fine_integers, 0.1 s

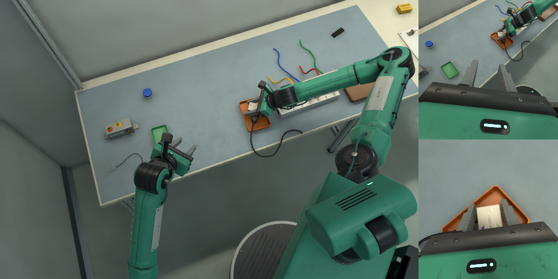R 502 -470 29, 67 20 -72, 25 -97 -3, 50. L 551 -88 348, 5 -79 -62, -100 -1 -7, 41. Camera 250 220 1315, 23 -34 -91, -87 -50 -4
50181,-47007,2887,-27807,-3422,-11212,4972,55085,-8836,34817,16789,-17198,8834,4082

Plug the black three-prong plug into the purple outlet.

50215,-47040,2883,-27831,-3457,-11259,5242,55109,-8855,34803,16789,-17197,8832,4082
